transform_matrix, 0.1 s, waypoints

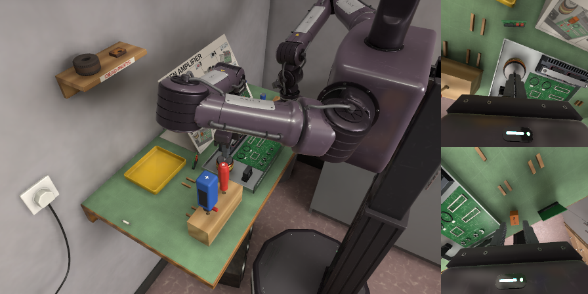R 272 -162 51, -13 8 -99, -50 -86 0, 36. L 394 92 81, 0 0 -100, 25 -97 0, 2. Base. Camera 33 731 804, 37 -62 -69, -86 -51 -1
right matrix: 0.855 -0.502 -0.129 0.272 -0.496 -0.865 0.078 -0.162 -0.150 -0.003 -0.989 0.051; gripper: 0.036
left matrix: 0.970 0.245 0.001 0.394 0.245 -0.970 0.003 0.092 0.002 -0.002 -1.000 0.081; gripper: 0.002
base: 0.000 0.000 0.000

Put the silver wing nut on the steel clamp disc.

right matrix: 0.855 -0.502 -0.128 0.272 -0.497 -0.865 0.075 -0.163 -0.148 -0.001 -0.989 0.051
left matrix: 0.971 0.240 0.001 0.393 0.240 -0.971 0.001 0.090 0.002 -0.001 -1.000 0.079; gripper: 0.000
base: 0.000 0.000 -0.001
